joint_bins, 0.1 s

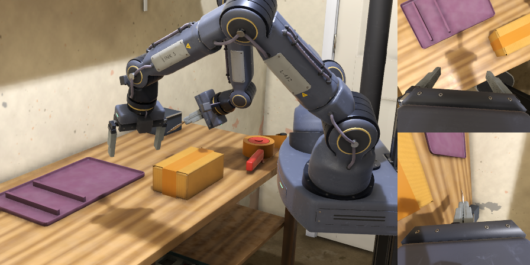R joints -27 53 -55 140 6 -56 -65, 435 -363 162, 73 -44 -52, 44 -27 85, 0. L joints 0 42 21 90 -27 44 -28, 544 52 212, 17 -30 -94, -87 -50 1, 110. Torso joints 585. Base. Camera 339 1385 691, 3 -95 -31, -100 -4 2

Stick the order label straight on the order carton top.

110 132 134 132 148 135 127 0 128 128 128 128 128 128 128 255 128 128 128 128
